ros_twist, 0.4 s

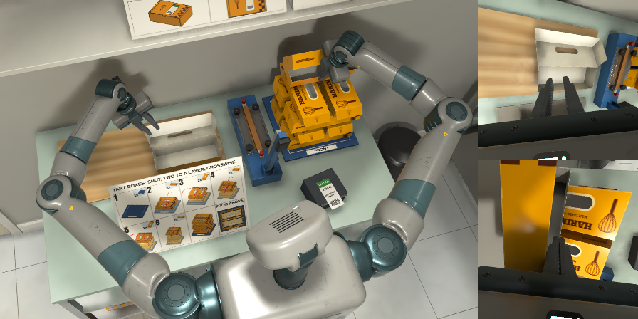R 732 -372 305, 34 1 -94, -94 -1 -34, 1. L 727 221 207, 3 -34 -94, 24 -91 34, 22. Base. Camera -165 203 1578, 45 -15 -88, -26 -97 3

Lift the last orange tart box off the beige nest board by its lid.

right_twist: {linear: {x: 0.001, y: 0.000, z: 0.001}, angular: {x: 0.00, y: 0.00, z: 0.00}}
right_gripper: {position: 0.000}
left_twist: {linear: {x: 0.086, y: 0.053, z: -0.146}, angular: {x: 0.30, y: 0.06, z: -0.22}}
left_gripper: {position: 0.022}
cmd_vel: {linear: {x: 0.000, y: 0.000}, angular: {z: 0.000}}
